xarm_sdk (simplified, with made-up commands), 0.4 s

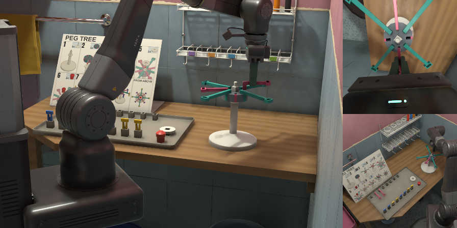R 627 72 207, 0 0 -100, 50 86 0, 6. Base. Camera -300 -1208 609, 43 85 -31, 90 -45 1
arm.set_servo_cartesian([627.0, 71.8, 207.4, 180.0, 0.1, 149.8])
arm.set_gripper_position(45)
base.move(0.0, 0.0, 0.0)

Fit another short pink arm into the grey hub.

arm.set_servo_cartesian([627.1, 72.4, 202.0, 179.9, -0.6, 149.8])
arm.set_gripper_position(0)
base.move(0.1, -0.1, 0.0)
